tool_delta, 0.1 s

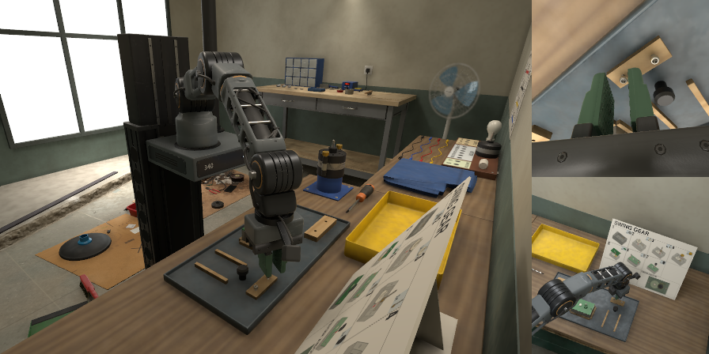R 21 373 486, 0 100 0, -91 0 -42, 18. Base. Camera 432, 1 37 93, 100 -2 0

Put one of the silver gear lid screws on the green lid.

R501499508500500500500 B500500500
